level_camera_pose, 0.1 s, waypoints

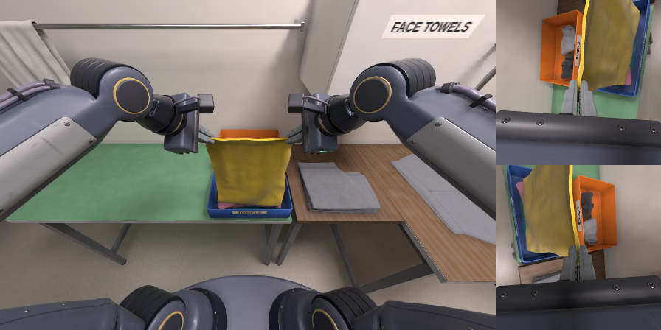R 111 253 348, -32 76 57, 0 -60 80, 3. L -101 254 350, 33 76 57, 0 60 -80, 3. Base. Head 0 45. Camera 623, 0 71 71, 100 0 0
R528563337468576557500440580003 L475563337533576557500560420003 B500500500 E500500

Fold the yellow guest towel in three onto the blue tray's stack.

R528570343468576557500440580000 L475571343533575557500560420000 E503500
